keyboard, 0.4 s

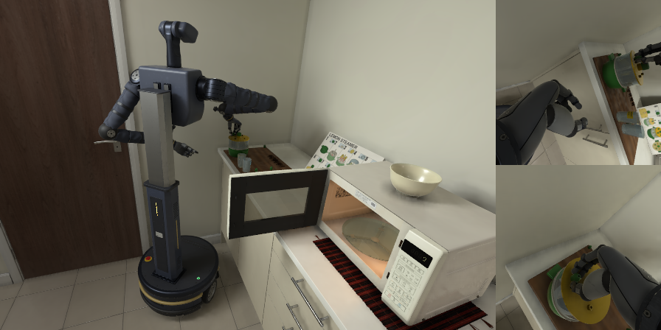R -66 550 1711, 1 100 6, 67 -5 74, 12, tips 14 33 124, 23 60 125, 5 59 125, -10 42 56, -22 42 51. L -301 640 1564, 91 18 -37, -22 -53 -82, 10, tips 15 -30 124, 15 -64 125, 6 -44 74, -10 -40 66, -22 -39 59. Base. Camera 701, 3 41 91, 100 -6 0

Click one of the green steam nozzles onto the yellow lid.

R> z5 thumb 0 -2 0 index 0 1 0 middle 0 2 0 ring 0 -2 2
